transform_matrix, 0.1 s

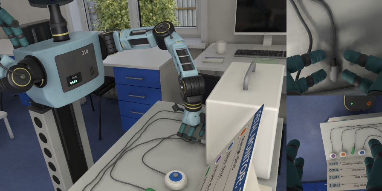R 294 -373 1272, 0 0 -100, 0 100 0, 112, tips 19 -66 131, 19 66 131, -19 66 131, -19 -66 131. L 541 111 805, -1 0 -100, 16 99 0, 24, tips 19 20 109, 19 -20 108, -19 -20 108, -19 20 108. Base. Camera 883 -640 1379, -54 73 -42, 83 55 -10
right matrix: -1.000 0.000 -0.002 0.294 0.000 1.000 0.002 -0.373 0.002 0.002 -1.000 1.272; gripper: 0.112; thumb: 0.019 -0.066 0.131; index: 0.019 0.066 0.131; middle: -0.019 0.066 0.131; ring: -0.019 -0.066 0.131
left matrix: -0.986 0.165 -0.010 0.541 0.164 0.986 0.003 0.111 0.011 0.002 -1.000 0.805; gripper: 0.024; thumb: 0.019 0.020 0.109; index: 0.019 -0.020 0.108; middle: -0.019 -0.020 0.108; ring: -0.019 0.020 0.108
base: 0.000 0.000 0.000

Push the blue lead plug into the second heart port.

right matrix: -1.000 0.000 -0.002 0.294 0.000 1.000 0.003 -0.373 0.002 0.003 -1.000 1.272
left matrix: -0.986 0.164 -0.013 0.539 0.164 0.986 0.003 0.111 0.013 0.001 -1.000 0.790; gripper: 0.025; thumb: 0.019 0.021 0.109; index: 0.019 -0.021 0.109; middle: -0.019 -0.020 0.109; ring: -0.019 0.021 0.109
